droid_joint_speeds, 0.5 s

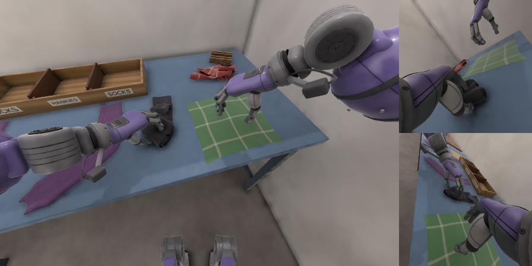R joints 102 54 -56 123 87 -72 0, 457 -97 102, 0 0 -100, 43 90 0, 62, tips 15 9 124, 21 86 125, 4 86 125, -13 86 121. L joints 115 81 -106 140 13 -26 65, 445 147 26, 32 -25 -91, -73 55 -41, 37, tips 16 -24 123, 21 -75 125, 4 -77 125, -12 -76 122. Torso joints 283. Base. Head 0 54. Camera 196 0 374, 59 0 -81, 0 -100 0

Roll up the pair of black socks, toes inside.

[0.00, 0.00, 0.00, 0.00, 0.00, 0.00, 0.00, 0.36, 0.000, 0.000, 0.000, 0.000, 0.000, 0.000, 0.000, 0.000, 0.000, 0.000, 0.000, 0.000, 0.06, -0.03, -0.02, -0.01, 0.15, -0.04, -0.11, 0.90, 0.002, -0.018, -0.003, 0.000, 0.019, -0.002, 0.000, 0.018, 0.000, 0.000, 0.020, 0.000, 0.000, 0.000, 0.000, 0.000, 0.00, 0.00]
